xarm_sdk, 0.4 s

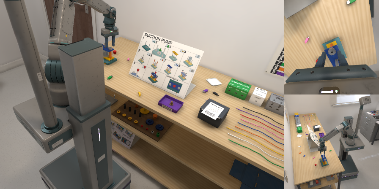R 279 -500 138, 0 1 -100, 23 97 1, 39. Base. Camera -739 370 751, 49 -62 -62, -75 -66 7
arm.set_servo_cartesian([278.9, -499.8, 137.9, 179.6, 0.1, 167.0])
arm.set_gripper_position(298)
base.move(0.0, 0.0, 0.0)

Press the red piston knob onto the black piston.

arm.set_servo_cartesian([320.8, -562.0, 125.4, 179.2, 0.4, 184.1])
arm.set_gripper_position(317)
base.move(0.0, -0.1, 0.0)
